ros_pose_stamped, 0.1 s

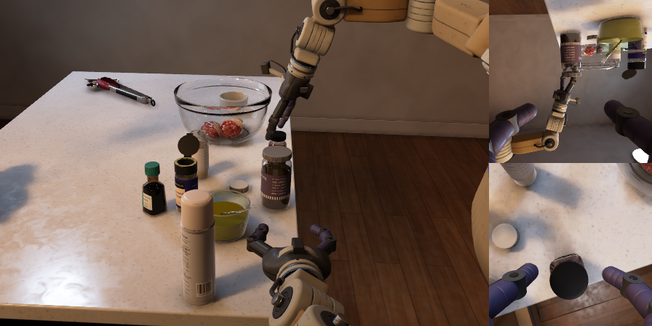R 392 -630 117, 32 -12 -94, -33 -94 1, 61, tips 0 -39 146, 0 39 146. L 361 -176 127, 7 -99 -15, 100 7 0, 65, tips 0 41 146, 0 -41 147. Camera 386 535 581, 6 -90 -43, -100 -7 1
right_pose: {position: {x: 0.3920, y: -0.6301, z: 0.1174}, orientation: {x: 0.971, y: -0.165, z: 0.169, w: 0.032}}
right_gripper: {position: 0.0610}
right_thumb: {thumb_x: 0.0000, thumb_y: -0.0390, thumb_z: 0.1456}
right_index: {index_x: 0.0000, index_y: 0.0386, index_z: 0.1464}
left_pose: {position: {x: 0.3615, y: -0.1761, z: 0.1272}, orientation: {x: 0.515, y: 0.555, z: -0.445, w: 0.478}}
left_gripper: {position: 0.0646}
left_thumb: {thumb_x: 0.0000, thumb_y: 0.0406, thumb_z: 0.1462}
left_index: {index_x: 0.0000, index_y: -0.0406, index_z: 0.1468}

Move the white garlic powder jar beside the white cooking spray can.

right_pose: {position: {x: 0.4314, y: -0.6188, z: 0.1527}, orientation: {x: 0.969, y: -0.152, z: 0.195, w: 0.032}}
right_gripper: {position: 0.0611}
right_thumb: {thumb_x: 0.0000, thumb_y: -0.0399, thumb_z: 0.1459}
right_index: {index_x: 0.0000, index_y: 0.0385, index_z: 0.1465}
left_pose: {position: {x: 0.3616, y: -0.1758, z: 0.1271}, orientation: {x: 0.514, y: 0.555, z: -0.445, w: 0.478}}
left_gripper: {position: 0.0651}
left_thumb: {thumb_x: 0.0000, thumb_y: 0.0409, thumb_z: 0.1462}
left_index: {index_x: 0.0000, index_y: -0.0411, index_z: 0.1467}
